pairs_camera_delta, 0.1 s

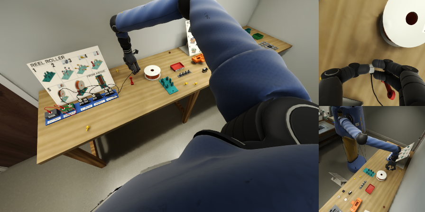R -212 -287 989, 6 54 84, 69 58 -42, 6, tips 0 -16 158, 15 9 160, -15 14 159. Base. Camera 1555, 0 -57 -82

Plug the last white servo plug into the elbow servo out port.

position x=-3 y=-10 z=-50 rotation rx=+4.4 ry=+7.1 rz=+0.5 grip=-6 thumb thumb_x=+0 thumb_y=+3 thumb_z=-1 index index_x=+0 index_y=-4 index_z=-2 middle middle_x=+0 middle_y=-1 middle_z=-1 | base forward=+0 left=+0 turn_left=+0.0
